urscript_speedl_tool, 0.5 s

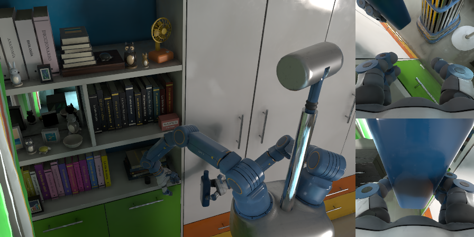R 161 1294 1313, -95 26 -18, -18 0 98, 67, tips 0 -46 116, 15 43 117, -16 43 117. L -30 1244 1296, 55 83 -2, -32 19 -93, 57, tips 0 41 116, 15 -39 118, -15 -39 118. Camera 1315, 0 53 85, 100 0 0

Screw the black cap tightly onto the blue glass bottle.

speedl(in_tool([0.000, 0.000, 0.000, 0.00, 0.00, 0.00]), a=5) # right
rq_move(139) # right
set_thumb([0.000, 0.000, 0.000]) # right
set_index([0.000, 0.000, 0.000]) # right
set_middle([0.000, 0.000, 0.000]) # right
speedl(in_tool([-0.080, 0.033, -0.043, -0.23, -0.54, 0.37]), a=5) # left
rq_move(126) # left
set_thumb([0.000, 0.000, 0.000]) # left
set_index([0.000, 0.000, 0.000]) # left
set_middle([0.000, 0.000, 0.000]) # left
